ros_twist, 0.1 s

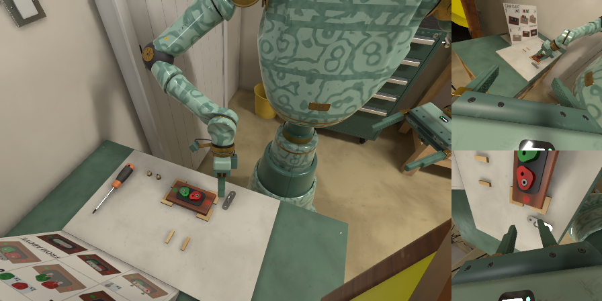R 341 -262 87, 41 2 -91, -90 -16 -41, 44. L 303 143 306, 34 -86 -39, -92 -38 5, 110. Base. Camera 725 -185 709, -65 -11 -75, -15 99 -1

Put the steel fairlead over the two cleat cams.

right_twist: {linear: {x: -0.007, y: 0.048, z: -0.012}, angular: {x: -1.11, y: -0.12, z: 1.47}}
right_gripper: {position: 0.044}
left_twist: {linear: {x: 0.000, y: 0.000, z: 0.000}, angular: {x: 0.00, y: 0.00, z: 0.00}}
left_gripper: {position: 0.110}
cmd_vel: {linear: {x: 0.000, y: 0.000}, angular: {z: 0.00}}
